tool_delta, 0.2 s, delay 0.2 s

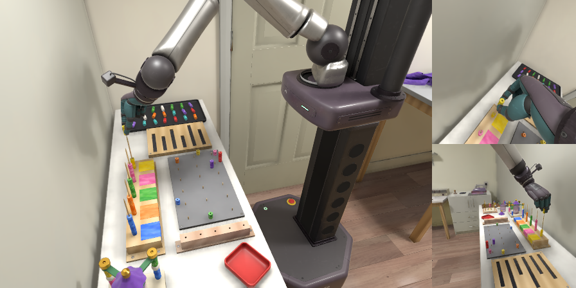R -266 434 679, -30 94 -16, -48 0 88, 1, tips 15 35 125, 16 57 126, 7 45 64, -10 43 57, -22 41 52. Base. Camera 611, -1 59 81, 100 1 0

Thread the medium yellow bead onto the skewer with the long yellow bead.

R495501514500500500499t500508498i501491497m500500500r500499500l500500500 B500500500
